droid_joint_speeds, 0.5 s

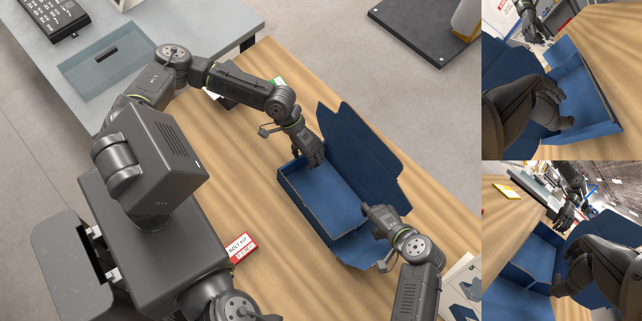R joints 56 54 -69 95 114 -52 -62, 494 -148 967, 2 24 -97, 12 96 24, 19, tips 13 17 90, 14 61 91, 5 36 62, -8 34 55, -18 33 49. L joints 54 48 -74 104 81 -48 -26, 470 94 926, 0 -5 -100, -30 95 -5, 34, tips 13 -16 104, 18 -62 105, 3 -63 105, -10 -63 102, -23 -69 92. Torso joints 802. Base. Camera 84 -303 2034, 19 40 -90, 86 -51 -4

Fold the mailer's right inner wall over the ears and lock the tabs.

[0.00, 0.00, 0.00, 0.00, 0.00, 0.00, 0.00, 0.77, 0.000, 0.000, 0.000, 0.000, 0.000, 0.000, 0.000, 0.000, 0.000, 0.000, 0.000, 0.000, 0.000, 0.000, 0.000, -0.01, -0.19, -0.02, -0.03, -0.54, -0.09, 0.73, 0.58, 0.000, 0.000, 0.000, 0.000, 0.000, 0.000, 0.000, 0.000, 0.000, 0.000, 0.000, 0.000, 0.000, 0.004, 0.000, 0.000, 0.000, 0.000, 0.000]
